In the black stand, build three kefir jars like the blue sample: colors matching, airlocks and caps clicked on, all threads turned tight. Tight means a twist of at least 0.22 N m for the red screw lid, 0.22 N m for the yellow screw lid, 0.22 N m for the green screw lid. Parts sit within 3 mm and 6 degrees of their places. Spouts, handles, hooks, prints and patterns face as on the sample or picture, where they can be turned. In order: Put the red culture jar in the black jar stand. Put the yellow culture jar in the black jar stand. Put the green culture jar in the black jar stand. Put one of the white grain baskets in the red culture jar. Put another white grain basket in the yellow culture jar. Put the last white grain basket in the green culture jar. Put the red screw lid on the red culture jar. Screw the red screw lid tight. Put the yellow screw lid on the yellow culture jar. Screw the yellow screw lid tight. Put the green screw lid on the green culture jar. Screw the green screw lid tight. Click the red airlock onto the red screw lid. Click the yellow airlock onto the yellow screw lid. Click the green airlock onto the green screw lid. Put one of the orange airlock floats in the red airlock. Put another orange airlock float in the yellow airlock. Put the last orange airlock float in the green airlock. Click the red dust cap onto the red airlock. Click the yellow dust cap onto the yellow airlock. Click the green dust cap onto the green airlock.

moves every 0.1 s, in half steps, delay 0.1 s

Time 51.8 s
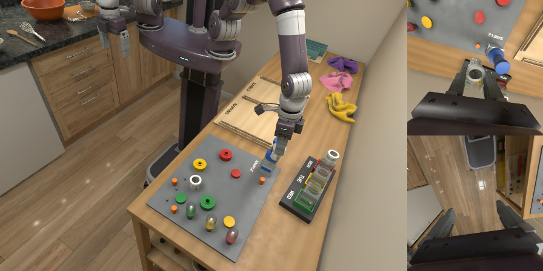C543 R427609478500600500585500448094e442502525 L581635390513599493545500589040e551529439

L638494499
L638502499
L630512500
L616522500
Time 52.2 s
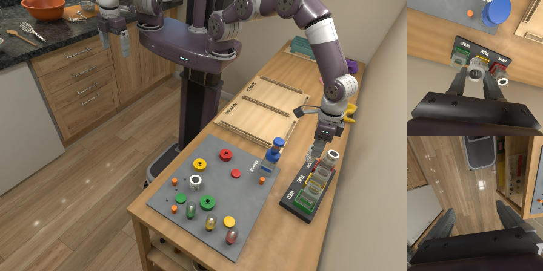C543 R427609478500600500585500448094e442502525 L611635389513599494545500589040e567538439

L586526502
L550528502
L522522501
L506512502
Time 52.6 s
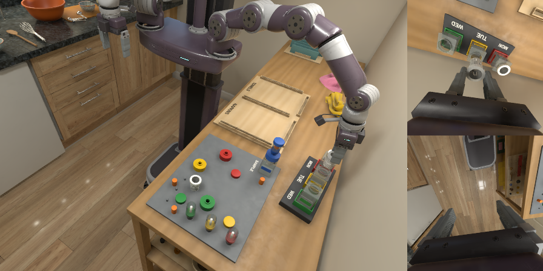C543 R427609479500600500585500448094e442502525 L627641389513599493545500589040e578551438

hold
L498500504
hold
L500500502
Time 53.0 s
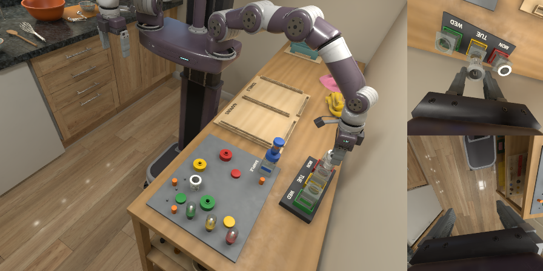C543 R427609479500600500585500448094e442502525 L628642389514599493545500589040e578553438

hold
hold
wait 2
L498508504
L498520502
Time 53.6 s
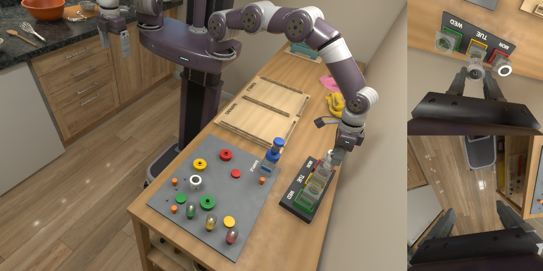C543 R427609479500600500585500448094e442502525 L628643389514599493545500589040e578553438

L498530502
L498536502
L498538502
L498536502
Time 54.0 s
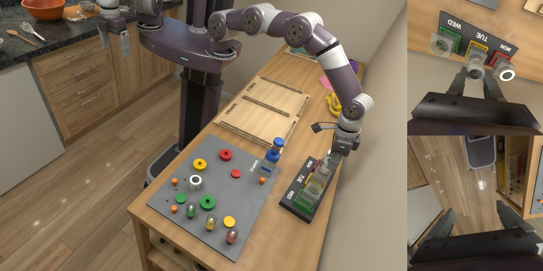C543 R427609479500600500585500448094e442502525 L627649389514599493545500589040e579557437

L498534502
L500528502
L498518502
L498506502
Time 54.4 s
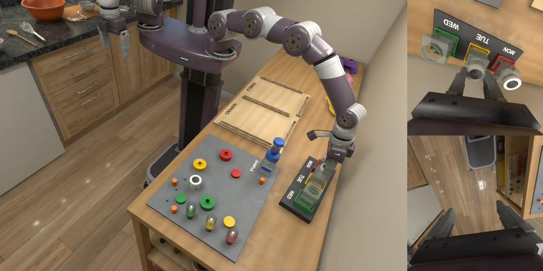C543 R427609479500600500585500448094e442502525 L627657389514599493545500589040e580563436

hold
hold
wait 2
L500498502500500500518
hold
